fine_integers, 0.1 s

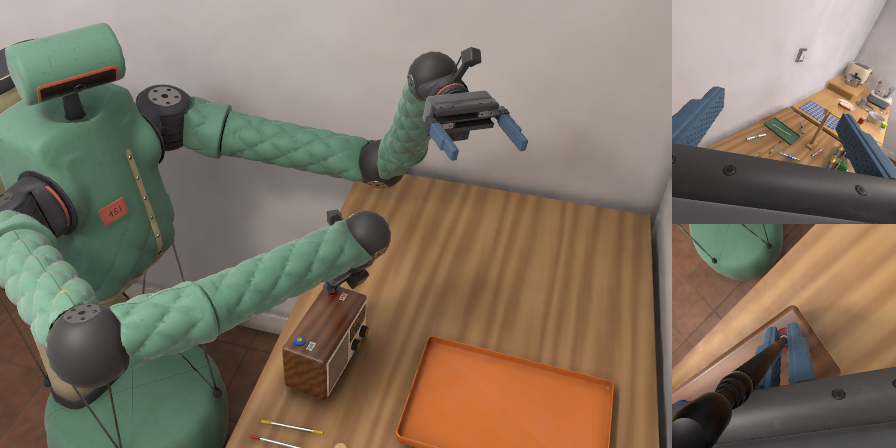R 676 5 142, -42 15 -90, 34 94 0, 9. L 937 33 536, 72 -69 -7, -68 -73 7, 110. Base. Camera 1190 -929 1171, -37 68 -63, 88 47 0
67563,541,14199,-4661,-26470,-1125,874,93707,3269,53562,18532,-6622,16751,11000,0,0,0

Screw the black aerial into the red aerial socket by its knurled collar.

67517,456,14270,-9157,-25478,-2076,586,93684,3235,53567,18543,-6621,16739,11000,-3,2,0
